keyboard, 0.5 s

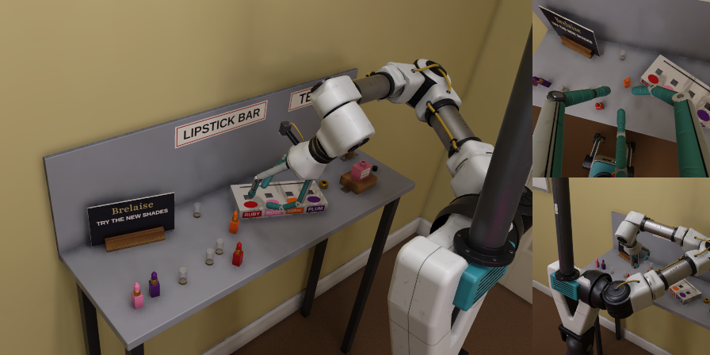R 70 686 936, -47 82 32, 83 29 48, 42, tips 0 -28 199, 23 13 199, -24 14 199. Base. Camera 858, 6 56 82, 99 -11 0

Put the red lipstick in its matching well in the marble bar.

> a12 f24 s18 q4 x6 thumb 0 1 0 index -3 -1 0 middle 3 -2 0
